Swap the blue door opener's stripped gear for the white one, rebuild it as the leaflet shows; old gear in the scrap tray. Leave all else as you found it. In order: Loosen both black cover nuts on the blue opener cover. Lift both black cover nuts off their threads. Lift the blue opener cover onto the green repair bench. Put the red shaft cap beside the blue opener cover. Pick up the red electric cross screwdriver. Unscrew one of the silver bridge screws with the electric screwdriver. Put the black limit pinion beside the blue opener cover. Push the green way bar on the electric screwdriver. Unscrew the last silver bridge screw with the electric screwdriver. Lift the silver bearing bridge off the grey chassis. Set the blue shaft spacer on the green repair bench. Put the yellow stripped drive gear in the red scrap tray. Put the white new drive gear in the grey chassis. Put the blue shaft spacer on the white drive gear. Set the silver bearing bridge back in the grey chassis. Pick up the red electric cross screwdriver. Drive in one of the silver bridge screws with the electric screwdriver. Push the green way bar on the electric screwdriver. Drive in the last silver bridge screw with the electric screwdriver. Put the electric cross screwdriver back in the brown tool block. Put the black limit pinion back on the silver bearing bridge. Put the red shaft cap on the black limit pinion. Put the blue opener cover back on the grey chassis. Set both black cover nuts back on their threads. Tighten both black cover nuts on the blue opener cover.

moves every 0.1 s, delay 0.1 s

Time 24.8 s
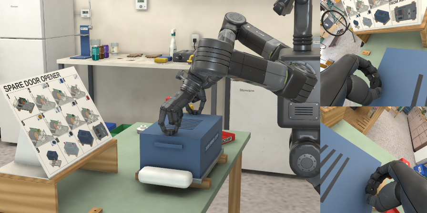C513 R533610706500600500407500538020t517529624i524564625m506563625r490543556l478542551e579530765 L509610635499600500583500555020t516471624i525436625m507435625r490457556l478458551e536541573

Rt499499500i500502500m500503500 Lt500501500i500498500m500498500
Rt500499500i500503500m500503500 Lt500500499i500497500m500497500
Rt500494500i500506500m500506500r500499502l500499501 Lt499505499i500494500m500494500r500501502l500501501
Rt499494499r500498503l500500503 Lt499506499m500496500r500503503l501502505
Rr500499506l500499504 Lt499505500r500502506l500501504
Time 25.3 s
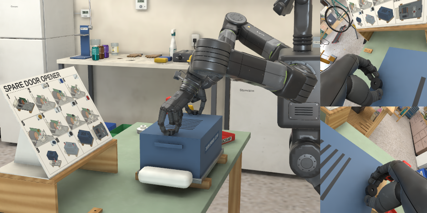C513 R533610706499600500407499537030t516524625i524569625m506569625r491541557l478541552e579530766 L509610635500600500583500556030t516475624i525431625m507430625r490458557l478459551e535541573

Rt499499500 Lt499501500i499499500r500501504l501502504
R502499500500515500500r500500503l501497504 L501499500500516500500r500500503l501501504
R501499501500536500500r500500502l501498503 L501499500500537500500r500500502l501501504e517506466
R501499499500552500500t500501500i499500500r500500502l501499503 L501499499500554500500r500500502
R501498498500557500500m500500501e473499458 L501499498501559500500r500500502e534515446
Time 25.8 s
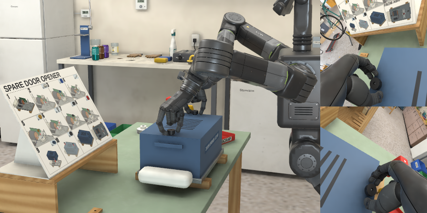C513 R533610706500600500417500555035t515521624i524571625m506571625r491540563l479539557e575530761 L509610635501600500593500538034t515478624i524429625m507429625r490460563l479461558e538542568

R501499498500556500500r499500502 L501499498501558501500r500500502l500500501
R501499500500553500500l500500501 L501498500501555501500r500500502
R501499501500550500500 L502499501501551501500
R501499502500549500500r500500501 L501498502501547500500e519510481
R501499501500548499500e490509486 L501499501501544500500
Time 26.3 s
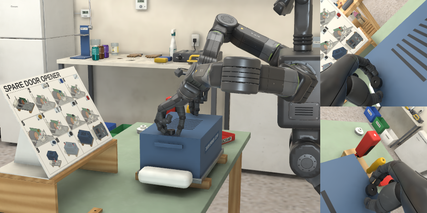C513 R533610705499600500500500600034t515522624i523571625m506571626r490540565l479539559e564533744 L509610634500600499582500442034t515478624i524429625m507429625r490460566l479461560e554551546

R501500501500548499500 L500498501501543500500
R500499501500549500500 L500498501501542500500
R500500501500548500500 L500498501501543500500
R501499501500547500500 L501499501500545500500
R501499502500547500500e501506508 L501499502500547501500
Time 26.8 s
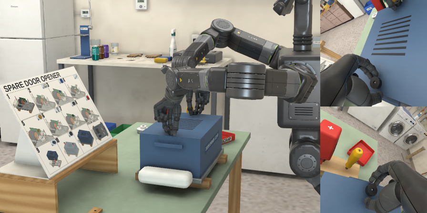C513 R533610705500600500567500575034t515522624i523571625m506571626r490540566l479539560e561537742 L509610634500600500531499405034t515478624i524429625m507429625r490460566l479461560e554553546

R501499502500550500500 L501499502500552501500
R501499501499554501500 L502499501501557500500
R502500501499556500500 L502499501501559499500e466504538
R502499501499557500500 L502499501500560500500
R502499501500557500500e520496532 L501498501500560501500e470498547
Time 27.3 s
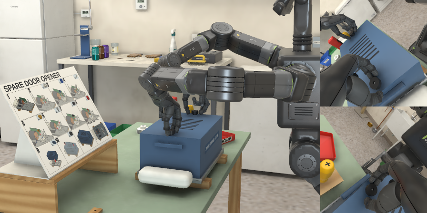C513 R533610705500600500599500489034t515522624i523571625m506571626r490540566l479539560e565540753 L509610634500600501439501421034t515478624i524429625m507429625r490460566l479461560e539556561

R502499501500558501500 L502499501499561501500
R502499501500557501500 L501499500499560501500e477496547
R502499500499551500500t500504500i500497500m500495500 L501500500498553500500t500498500i500503500m499503500
R502498500499531500500t500509500i500491500m500490500 L500498501498533500500t500492500i500508500m499509500
R502498500499512501500t500507500i500494500m500494499 L500499501499514501500t500490500i500511500m500511500
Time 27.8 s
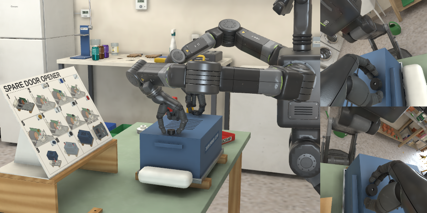C513 R533610706500600500552500415030t515524624i523569625m506569626r490540566l479539560e576536767 L509610635501600501400501503032t515477624i524430625m506430625r490460566l479461560e529555580

Rt501508498i500496499m500496498r500500499l500500499 Lt500490501i500504500m500505500
R501499500500494501500t502516495i499494498m499493496r500500497l500500497 L501499498500494501500t500504500i500499500m500504500
R501499500500475500500t502521493i499492497m499490496l501500497 L501499499499473500500t501494498i499504498m500503498
R501499499500455500500t501516495i499494498m500492497r500500497l501501497 L501500499499453500500t502483494i498511497m500508496r500500497l500500498e512501470
R501499498501444500500t500516495i499492498m500490497r500500497l501501497 L500499498500442500500t504472490i498514496m499512494l501500497
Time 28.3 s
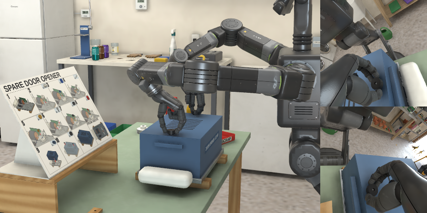C513 R534610706500600500564500423019t516531624i523564624m506565625r490540563l479539557e572538763 L509610635500600500401500488020t514473624i524436625m506438625r490460566l479461560e531556575

R501498498501443500500t500518494i499492498m500489496e473503461 L501499498500439500500r500500497e524499453
R502498499501442500500t500522492i499490497m500488495r500500497l500500498 L502499498501438500500t505474490i498515495r500500497l501499497
R502499499500442500500t500525491i498490497m500487495r500501497l500500498 L502499499501438500500e533499454
R502499500500442500500l500500498 L502499499500439500500m500511496r500500497l500500498
R503499500500443500500r500501498l500501498 L502499499500441500500t507475491r500500497l500500498
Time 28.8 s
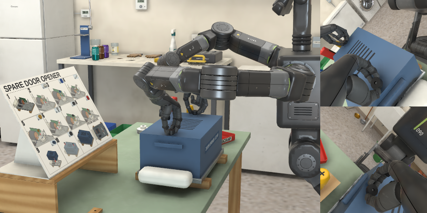C513 R533610706500600499600500507018t517530624i523563625m506564625r490540559l479540553e563539748 L508610635500600500456500410017t513470623i524437625m505439624r491460561l479460555e545555554

R503499500501446500500t500526490i499490497r500501498 L503499500500445500500e529493472
R503499500501449501500 L503499500501450501500r499499498l500499498
R503499500501451501500e501488491 L503499500501454501500e518487488
R503499500500451500500t499526490i498491497r500501499l500501499 L503499501500457500500
R503499501500450500500 L504499501500458500500r500499499l500499499e504495499
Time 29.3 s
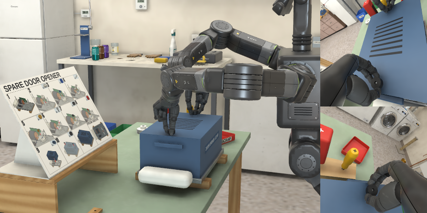C513 R533610706499600500559501581018t517530624i524562625m506564625r490541557l478541552e562535742 L508610634500600500539500408017t514470624i524436625m506440625r490459558l479460552e555551545

R503499501500450500500 L503500501500458500500e498499503
R503499501500450500500 L503499502500456501500
R503499501500451500500 L503499502500454500500r500499499l500499499
R503499501500451500500e514489518 L503499502500451500500
R503499502500449501500 L502499503500447500500
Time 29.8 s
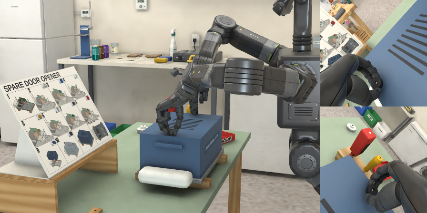C513 R533610705500600500481500598018t517530624i523563625m506564625r490542556l478542551e566531748 L508610634501600501590500457017t514470624i524436625m506440625r490458556l478458551e551548549

R503499502500445501500 L502499503499443500500
R503499502500442500500t498525490r499501500 L502499503499440500500e464482555
R503499502500443500500t498522492i499492497m499489496 L501499503499440500500t505478492i498513496m500508496r500499500
R503499502500459500500t499509497i500497499m500495498r500501500 L501499503499457501500t502490498i499506499m500504499
Rt500499500i500501500m501500500r501499500 L500499503499478501500t500501500i500499500m500499500r500501500
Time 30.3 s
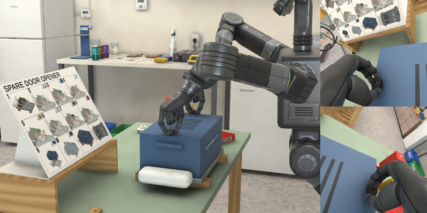C513 R533610705500600500411500546018t517530624i524563625m506564625r490543556l478542551e578531765 L509610634501600501588499548017t514470624i524437625m506440625r490457556l478458551e536542572

R502500501500495500500t500499500m500501500 Li500499500r500501500
Rt499499500i499501500m500502500 Lt502501500i500498500m500499500
Rt499498500i499502500m500502500 Lt502501500i500497500m500498500
Rt499495500i500504500m500505500 Lt502503500i500495500m500495500
R501499502t498494500i500506500m500506500r500498503l500499501 Lt502506500i500495500m500491500r500502503l500501501
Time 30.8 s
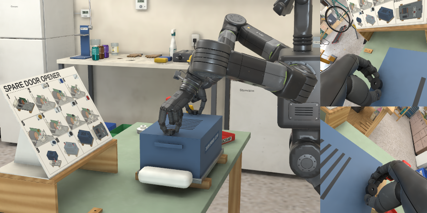C513 R534610705500600501407500538024t517527624i523567625m506567625r491542556l478542551e579531766 L509610635500600500583500556024t513474624i524434625m505436625r490458556l478458551e535542573

R501499501t498496500i500506500m500504500r499499506l501498505 Lm501490500r500501506l501502505
Ri500503500r499499505l500498504 Lt501502500m501495500r500501505l500502504
Rl501499506 Lm501499500l501502506
Ri500499500r500500502 Li499499500r500500502
R501499499r500500502l501500504 L502499499m500501500r500500502l501500504
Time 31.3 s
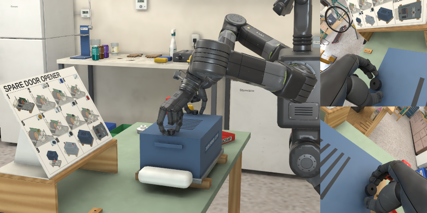C513 R534610706500600500407500538035t515522624i524572625m506572625r490540562l479539557e579531766 L509610635500600500583500556035t515478624i524429625m507428625r490460562l479461557e535542573

Rr500500502l500500502 Lr500500502l500500502
Rr500500502 L502499499r500500502
Rr500500502 Lr500500502
Rr500500502
hold
R501499500500508501500e496494493 L501499500500509500500
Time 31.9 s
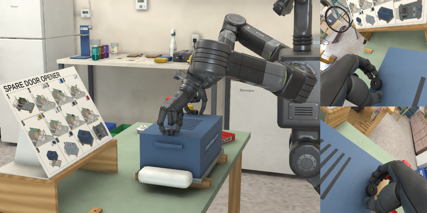C513 R534610705500600500407500538034t515522624i523571625m506572625r490540566l479539559e578531766 L509610635500600500583500556035t515478624i523428626m506428625r490460565l479461560e535542573

R501499500499527500500 L501499500500529500500e513503474
R501498500500546500500 L501499499500548500500
R501498498500556500500 L501499498500558500500e533512445
R501499498501556500500 L501499498501558500500
R501500499500554500500 L501498500501556500500
